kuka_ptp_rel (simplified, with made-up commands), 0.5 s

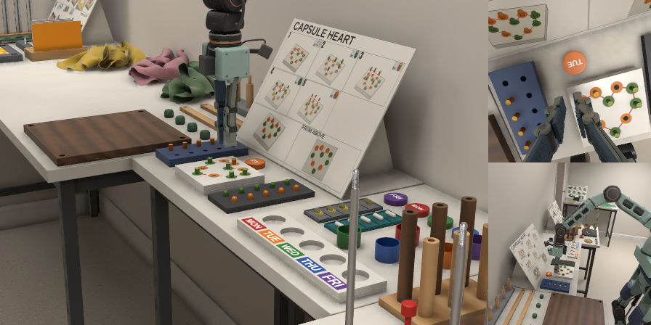R joints 11 58 18 81 -22 45 20, 613 4 69, 0 0 -100, -8 -100 0, 16. Torso joints 436. Base. Camera -197 -1340 535, 51 80 -32, 84 -54 0

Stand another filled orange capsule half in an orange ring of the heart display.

PTP_REL {A1 -9.82, A2 4.51, A3 -0.49, A4 -9.66, A5 1.33, A6 4.74, A7 6.10}
